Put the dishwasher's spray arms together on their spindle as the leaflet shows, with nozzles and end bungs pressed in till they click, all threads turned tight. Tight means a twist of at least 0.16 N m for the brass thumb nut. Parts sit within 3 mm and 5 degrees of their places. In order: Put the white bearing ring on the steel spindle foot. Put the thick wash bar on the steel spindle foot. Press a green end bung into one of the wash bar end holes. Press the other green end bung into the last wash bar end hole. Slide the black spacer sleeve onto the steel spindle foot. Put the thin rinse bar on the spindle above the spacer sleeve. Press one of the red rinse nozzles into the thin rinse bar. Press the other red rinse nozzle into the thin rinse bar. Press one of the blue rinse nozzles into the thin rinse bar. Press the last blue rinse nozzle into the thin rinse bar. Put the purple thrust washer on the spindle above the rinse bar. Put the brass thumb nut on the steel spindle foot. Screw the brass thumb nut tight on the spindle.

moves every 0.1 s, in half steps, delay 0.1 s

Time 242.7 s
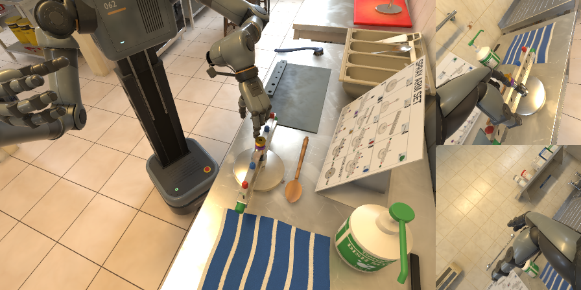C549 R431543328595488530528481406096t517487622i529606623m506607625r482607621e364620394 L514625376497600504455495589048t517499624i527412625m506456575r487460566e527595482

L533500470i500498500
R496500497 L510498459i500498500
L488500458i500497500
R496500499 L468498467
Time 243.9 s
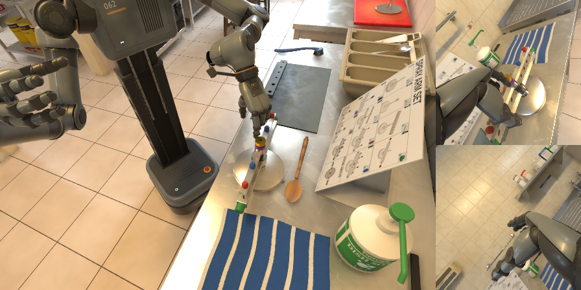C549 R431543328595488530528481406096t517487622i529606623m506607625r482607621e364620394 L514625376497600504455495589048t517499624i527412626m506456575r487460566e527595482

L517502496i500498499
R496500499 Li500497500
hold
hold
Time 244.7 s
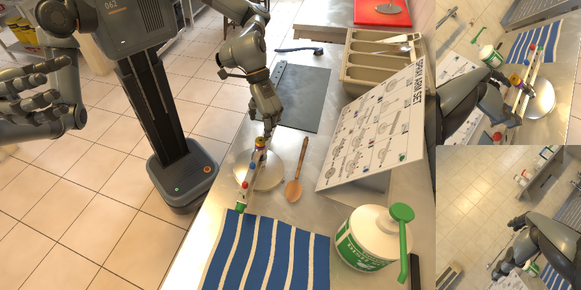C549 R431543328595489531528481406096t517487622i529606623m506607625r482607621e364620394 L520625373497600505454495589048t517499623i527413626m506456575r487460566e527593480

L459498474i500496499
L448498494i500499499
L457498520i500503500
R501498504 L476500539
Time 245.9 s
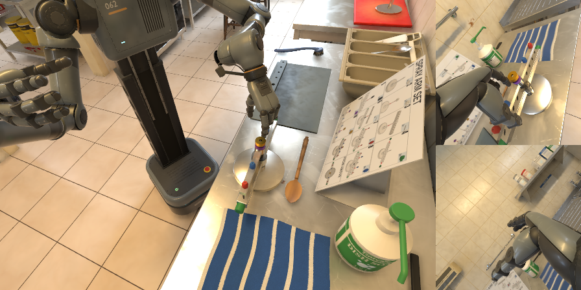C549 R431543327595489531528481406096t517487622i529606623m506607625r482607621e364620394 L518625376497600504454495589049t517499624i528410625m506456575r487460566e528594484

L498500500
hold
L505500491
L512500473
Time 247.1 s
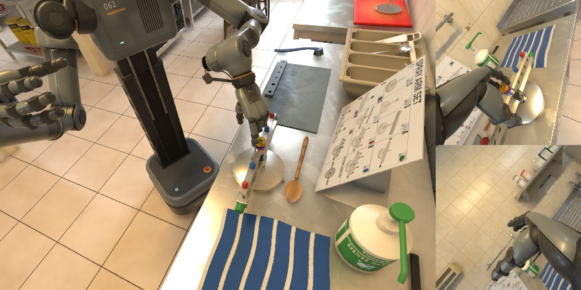C549 R430543327595488530528481406096t517487622i529606623m506607625r482607621e364620394 L509625370497600504454495589051t517499624i528406624m506456575r487460566e525595475

L496500487i500502501
L511502463
L520500460500498500500t500494500i499508500
L520500475498492500500t500489500i499512500
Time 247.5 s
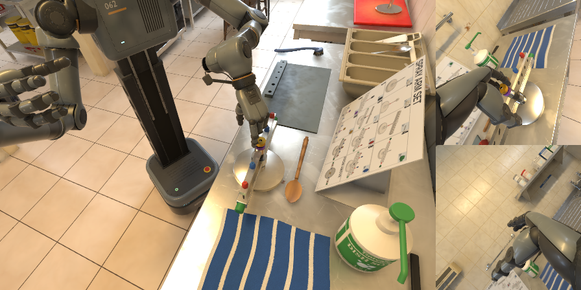C549 R431543327595488530528481406096t517487622i529606623m506607625r482607621e364620394 L511626367497600505454495589049t517499624i528409625m506456575r487460566e524595474

R501498504 L522502487494488497500t500488500i499511500
L521502493494488497500t500489500i500505500
L523504493496486497500t500497500i500501500
L524504491496486497500t500499500i500500499
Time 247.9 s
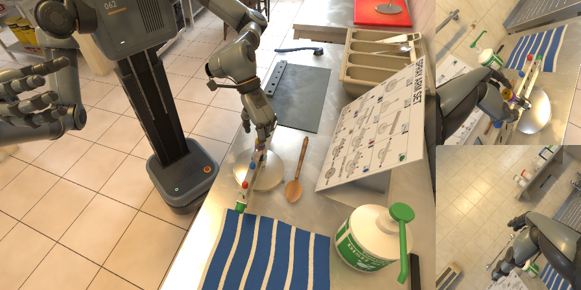C549 R431543327595488530528481406096t517487622i529606623m506607625r482607621e364620394 L514626363498600501447498585031t517485624i527419625m506456575r487460566e523595471

L522504491497486495500t500499500i500499500
L515502492496490497500t500497500i500499500
L509502495496494497500t500493499i499510499m500500499e502496498
L502500498t500499500i500502500m500500501
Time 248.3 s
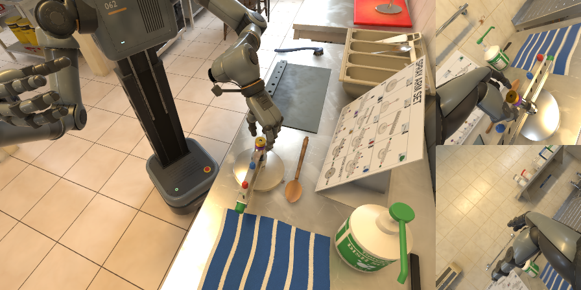C549 R431543327595489530528481406096t517487622i529606623m506607625r482607621e364620394 L519627361500600499440501580029t517483624i527419625m506456575r487460566e522596470

Lt499500500i500502500
Lt501487498i499512498m500500499r500500499
Lt500499500i500502500m500499500r500500501
Lt500497501i500503501r500500501
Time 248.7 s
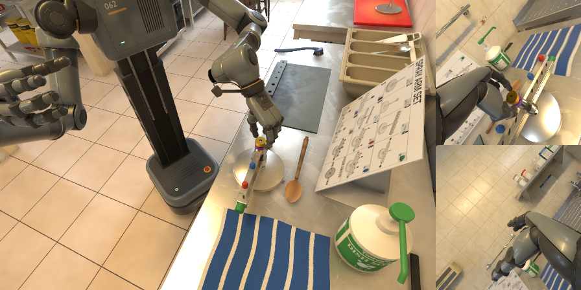C549 R431543327595488530528481406096t517487622i529606623m506607625r482607621e364620394 L519627361500600498440502580016t517476623i526430624m506456574r487460566e523595470

L500500500t499500501i500496501m500500501
Lt500497500
Lt500495500
R500500500 Lt500495500
Lt500499500i500501500
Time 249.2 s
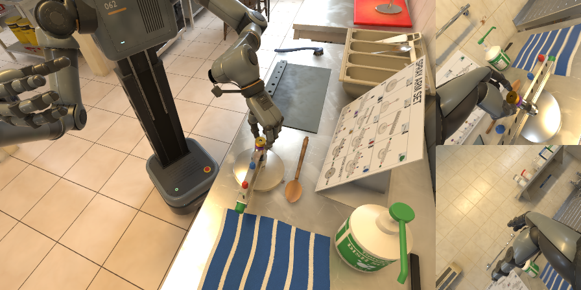C549 R431543327595489530528481406096t517487622i529606623m506607625r482607621e364620394 L519627361500600498440502580016t517474624i526426625m506456575r487460567e523595470

Lt502486496i499515497m500500498r500500498
Lt503472490i497528491m500500497r500500497
Lt504465484i497533486m500500497r500500497
Lt504472489i498525490m500500497r500500497
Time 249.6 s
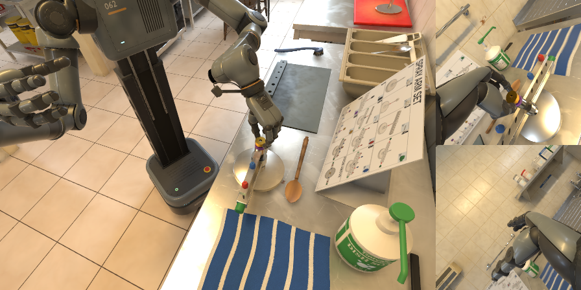C549 R431543327595489530528481406096t517487622i529606623m506607625r482607621e364620394 L519627361500600498440502580010t515471623i525432624m506456573r487460565e523595470

Lt506475491i498523492m500500497r500500497
Lt509473490i498525490m500500497r500500497
Li498526490m500500497r500500497
Lt509471489m500500497r500500497
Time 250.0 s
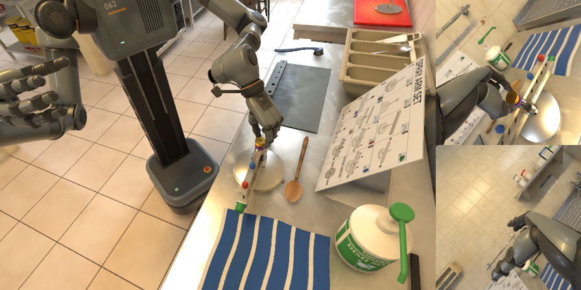C549 R431543327595488530528481406096t517487622i529606623m506607625r482607621e364620394 L519627361500600498440502580009t513470623i525433624m506456569r487460561e523595470

Lt509471488i498527489m500500497
Lt509470488m500500497r500499498
L502498500500508500500t510469487i498528488m500500497
L502498498500522500500t510468487i498529488m500499498r500499499
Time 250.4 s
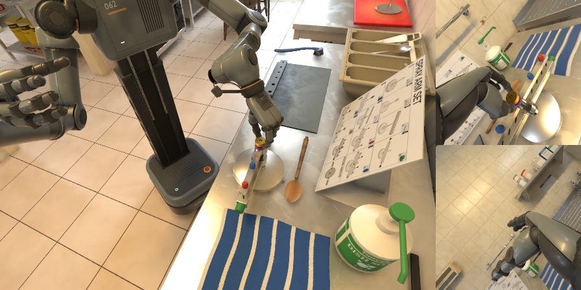C549 R431543327595488530528481406096t517487622i529606623m506607625r482607621e364620394 L519627361500600498440502580009t513470623i525433624m506456565r487459558e523595470

L500498498500532500500t510466485i498531486m500499498r500499499
L500498498500536502500t509464484i497532485r500499499
L500498498500538502500r500499499
L500498498498538500500
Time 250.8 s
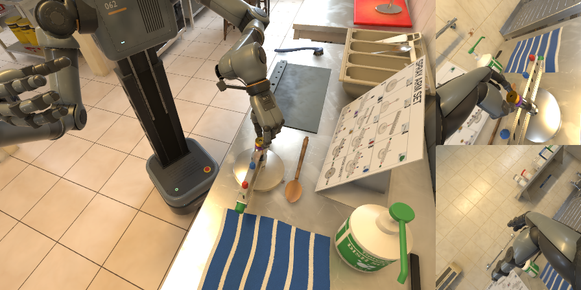C549 R431543327595489530528481406096t517487622i529606623m506607625r482607621e364620394 L519627361500600498461501592009t514470623i525433624m506455563r487458557e525593473

L500498498498536500500
L498498500500536500500
L498498498500536500500
L498498498500536502500
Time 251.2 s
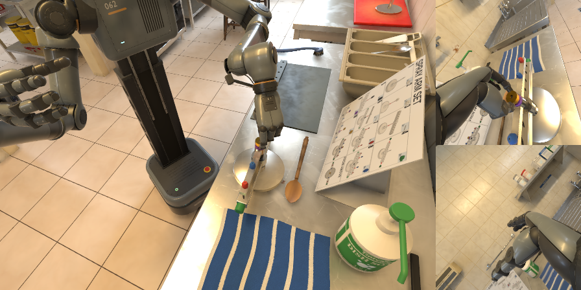C549 R431543327595489530528481406096t517487622i529606623m506607625r482607621e364620394 L519627360500600498488502599009t514469623i525433624m506455563r486457556e527591475

L498498500500536502500
L498498500500536500500t511465484
L498496500500536500500
L498496500500538500500e506480489
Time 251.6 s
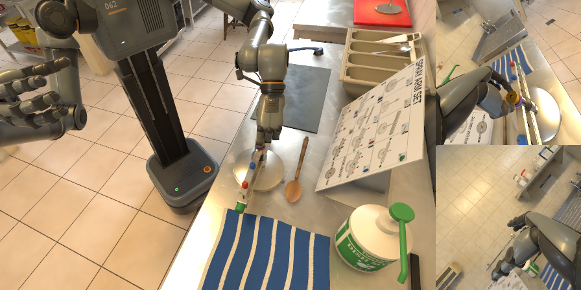C549 R431543327595489530528481406096t517487622i529606623m506607625r482607621e364620394 L519627360499600498516502599009t514469623i525433624m506455563r486457556e529588474

L498498500500538500500
L496498501500536500500
L496496501500536502500
L496498501500538502500
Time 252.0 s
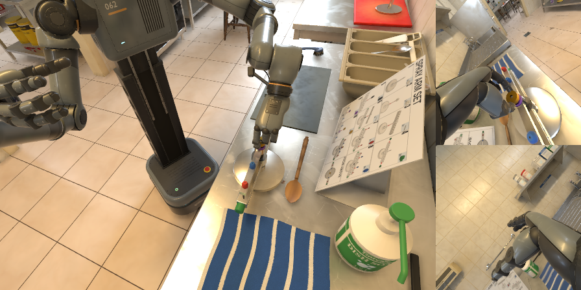C549 R431543327595489530528482406096t517487622i529606623m506607625r482607621e364620394 L520627359499600498542502591009t515470623i525432624m506455563r486457556e529584471

L493498503500530500500
L493496503
hold
hold
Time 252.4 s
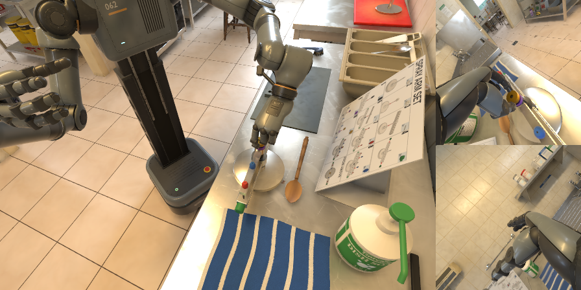C549 R432543327595489530528482406096t517487622i529606623m506607625r482607621e364620394 L520627359499600498556502583010t516470623i525432624m506455563r486457556e528583467

L493498503500508500500
L493498503500512500500
L493498503502508500500
hold
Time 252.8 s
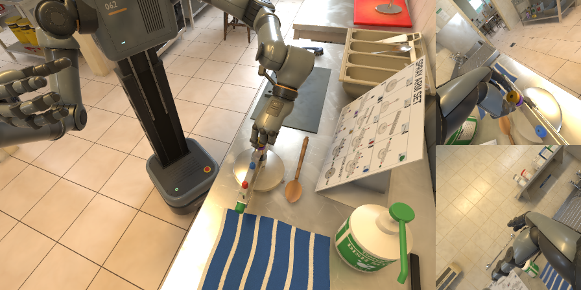C549 R432543327595489530528482406096t517487622i529606623m506607625r482607621e364620394 L520627359499600498560502580010t517470623i525432624m506455563r486457556e528583466

hold
L493498503500508500500
L493498503500512500500
hold
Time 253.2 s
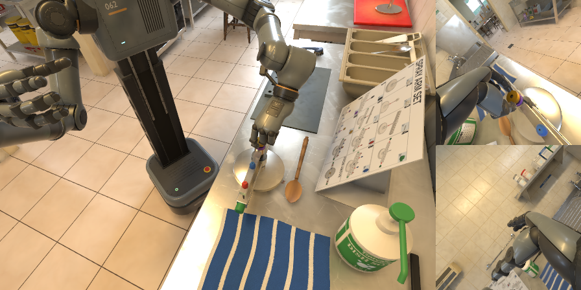C549 R432543327595489530528482406096t517487622i529606623m506607625r482607621e364620394 L520627359499600499563502577010t517470623i525432624m506455563r486457556e527582465

hold
hold
L493498505502508500500
L493498505502514500500
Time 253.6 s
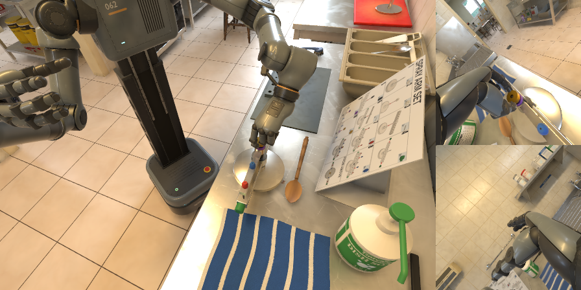C549 R432543327595489530528482406096t517487622i529606623m506607625r482607621e364620394 L520627359499600499565502576010t517470623i525432624m506455563r486457556e527582464

hold
hold
hold
L493498505500508500500
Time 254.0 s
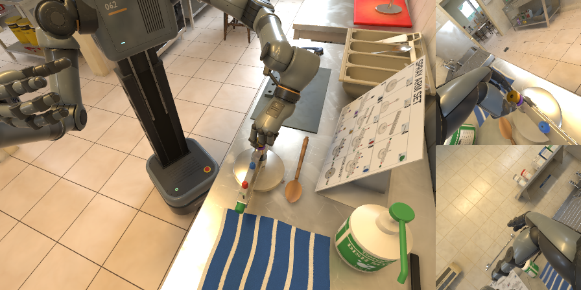C549 R431543327595489530528482406096t517487622i529606623m506607625r482607621e364620394 L520627359499600499569501573010t518470623i525432624m506455563r486457556e527582463

L493498505500512500500
hold
L493498505502504498500
hold
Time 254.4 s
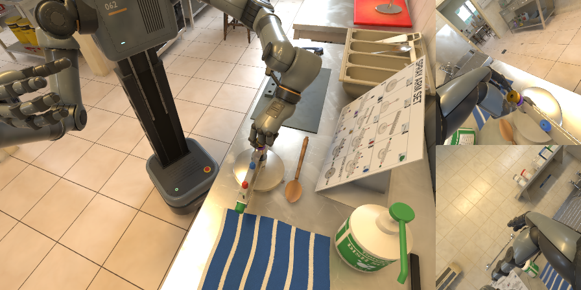C549 R431543327595489530528482406096t517487622i529606623m506607625r482607621e364620394 L520627358499600499572502569010t518470623i525432624m506455563r486457556e526582462

hold
L493498505500508500500
L493498505500512500500
L493498505502510500500
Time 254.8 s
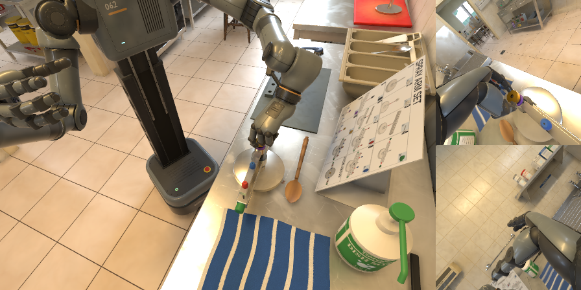C549 R431543327595489530528482406096t517487622i529606623m506607625r482607621e364620394 L520627358500600498574501567010t518470623i525432624m506455563r486457556e526581461

hold
hold
L497498504500500500500
Lt504464483
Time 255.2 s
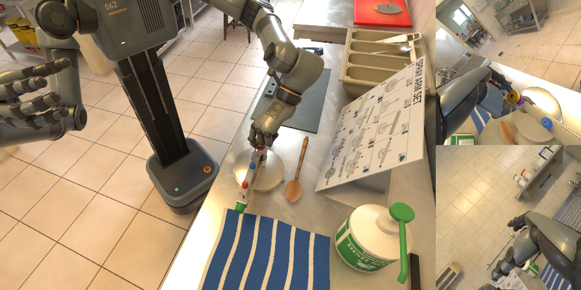C549 R432543327595489530528482406096t517487622i529606623m506607625r482607621e364620394 L520627358499600499576501565010t519470623i525432624m506455563r486457556e525581460

hold
hold
L498498502500500500500
hold
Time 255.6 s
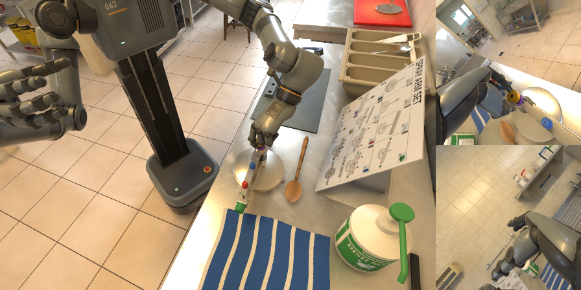C549 R431543327595489530528482406096t517487622i529606623m506607625r482607621e364620394 L520627358499600498575501566010t517470623i525432624m506455563r486457556e525581460

L498498502
hold
L498498502500500500500
hold
hold
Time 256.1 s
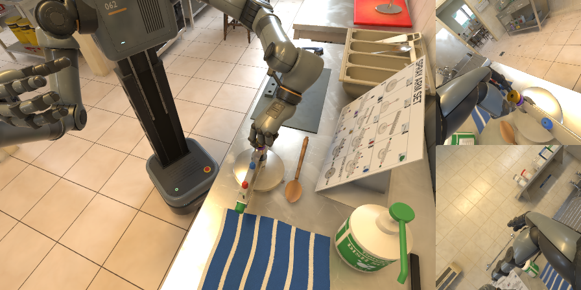C549 R431543327595489530528481406096t517487622i529606623m506607625r482607621e364620394 L520627358499600498575502566009t517470623i525432624m506455563r486457556e525581460

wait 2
Lt503480493i498519493
Lt500498500i500502500
Lt500501500i500499500
Lt500501500i500499500
L500500500t500501500i500498500
Lt500501500i500498500
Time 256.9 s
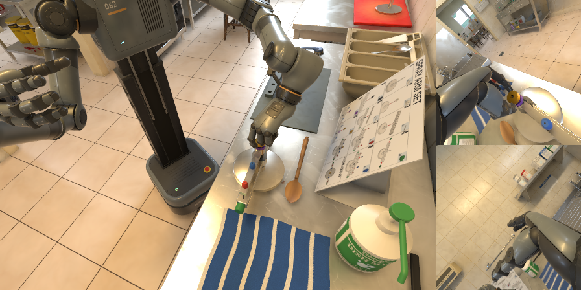C549 R431543327595489530528481406096t517487622i529606623m506607625r482607621e364620394 L519627358499600498575502566014t516473624i526430625m506455563r486457556e525581460

Lt501511499i501492500m500501504r500501503
Lt501518499i501487500m500500506r500501505
Lt501514500i501490500m500500506r500501505
Lt500506500i500496500m500500506r500501506
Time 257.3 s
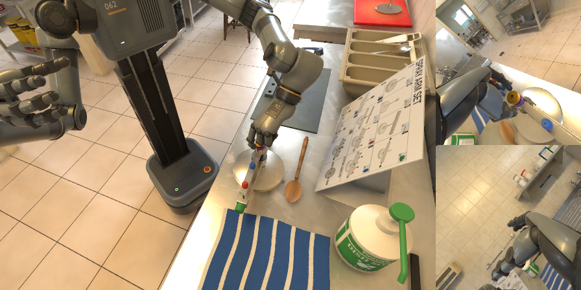C549 R431543327595488530528481406096t517487622i529606623m506607625r482607621e364620394 L519627358499600498575502566027t517483623i526422625m506456567r487458559e525581460

Li500501500m500500505r500501505
Lm500501504r500501504
L500500502500496500500
L497500506502488500500
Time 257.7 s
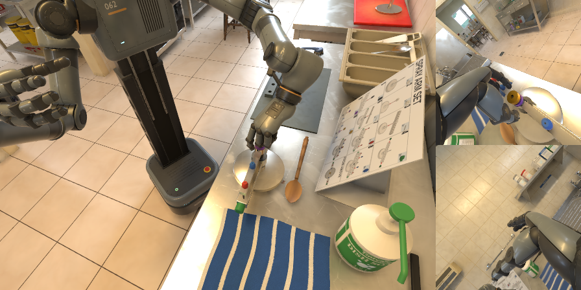C549 R431543327595489530528481406096t517487622i529606623m506607625r482607621e364620394 L520627358499600498575502566035t517489623i527419625m506456573r487460566e525581460

L497500506502478498500m500500501
L499500504502470498500
L499500504500466500500
L500500502500464500500
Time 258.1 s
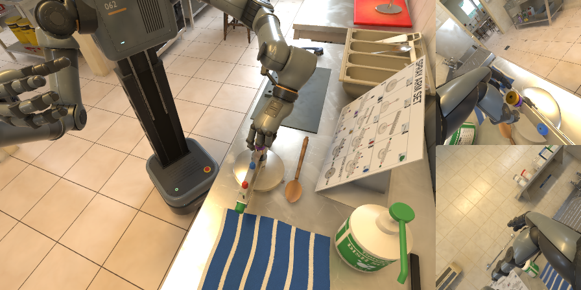C549 R431543327595488530528481406096t517487622i529606623m506607625r482607621e364620394 L519627359500600500564500577034t517489623i527419625m506456575r487460566e527582464

L502500502500464500500
L502500500498464500500
L502500500498464500500
L500500502500464500500
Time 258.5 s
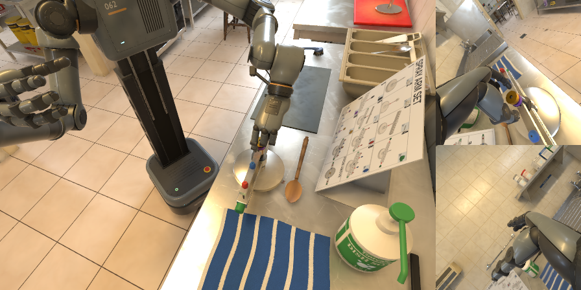C549 R431543327595488530528481406096t517487622i529606623m506607625r482607621e364620394 L519627359500600499541501591034t517489623i527419625m506456575r487460566e529584470

L500500502500464500500
L500500502500462500500
L500500502500462498500
L500500500500464498500
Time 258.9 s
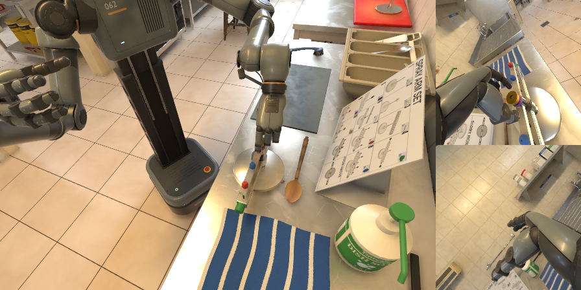C549 R431543327595488530528481406096t517487622i529606623m506607625r482607621e364620394 L519627360500600499514501599034t517489623i527419625m506456575r487460566e529587474

L500502502500464500500
L500502502500464500500
L500500502498464500500e496508497
L500500502498464500500
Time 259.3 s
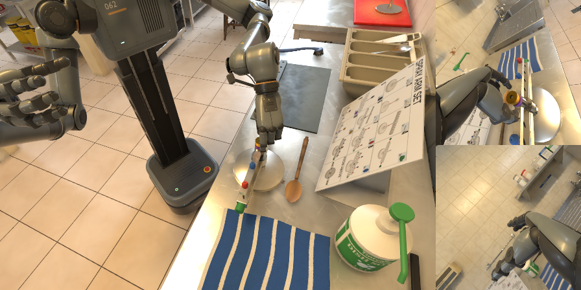C549 R431543327595489530528481406096t517487622i529606623m506607625r482607621e364620394 L519627360500600499486501599034t517489623i527419625m506456575r487460566e528590474

L500500502500464498500
L498500502502464498500
L500500502500464500500
L500500500500466500500
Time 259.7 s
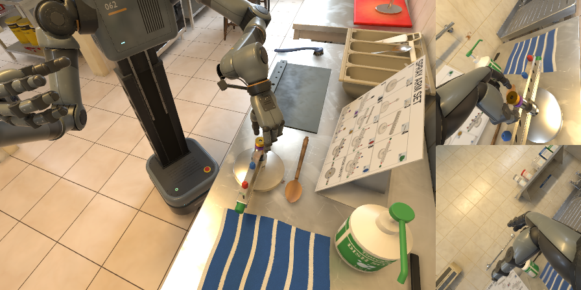C549 R431543327595489530528481406096t517487622i529606623m506607625r482607621e364620394 L519627360501600499460502591034t517489623i527419625m506456575r487460566e526592472

L500500502500472500500
L498500502500480498500
L500500502500488498500
L500500500500494500500
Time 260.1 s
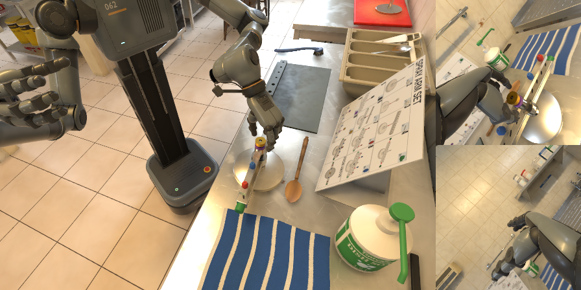C549 R431543327595489530528481406096t517487622i529606623m506607625r482607621e364620394 L519627361501600498442502582034t517489623i527419625m506456575r487460566e524594470

hold
hold
L498500500500502500500
L496500499500502502500t500497500i500503500
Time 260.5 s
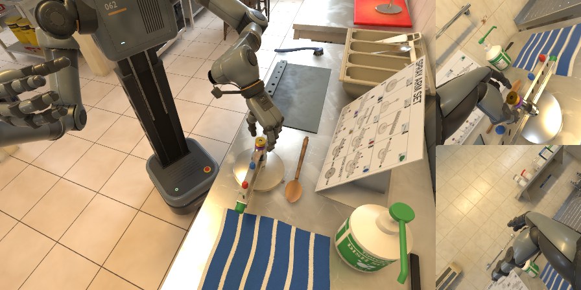C549 R431543327595489530528481406096t517487622i529606623m506607625r482607621e364620394 L519627361501600499439502579034t517489623i527419625m506456575r487460566e523594469

Lt500495500i500505500
Li500505500
Lt500496500i500505500
Lt500497500i500504500
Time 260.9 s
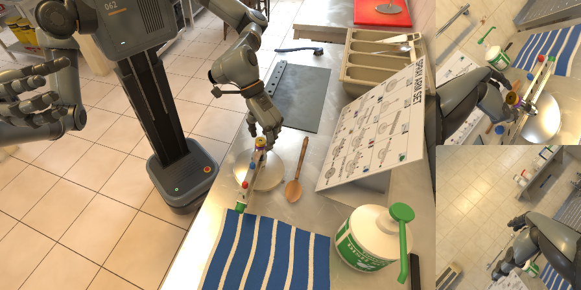C549 R431543327595488530528481406096t517487622i529606623m506607625r482607621e364620394 L519627360500600498439501579028t517485623i526423625m506456575r487460566e523594469

Lt500497500i500504500
Lt500497500i500504500
Lt500496500i500504500
Li500504500
